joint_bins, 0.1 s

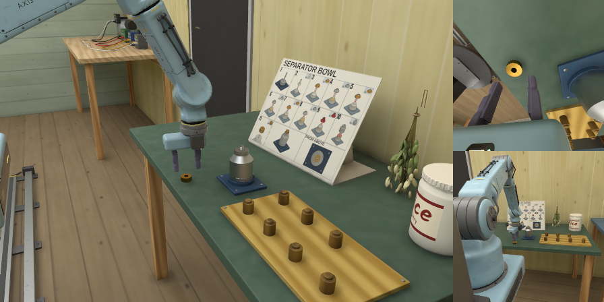R joints -8 58 -1 94 -5 31 95, 609 71 37, 2 1 -100, 99 -15 2, 46. Torso joints 482. Base. Camera 287 -787 449, 40 83 -38, 90 -43 0

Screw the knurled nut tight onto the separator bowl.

127 129 128 127 128 129 128 162 128 128 128 128
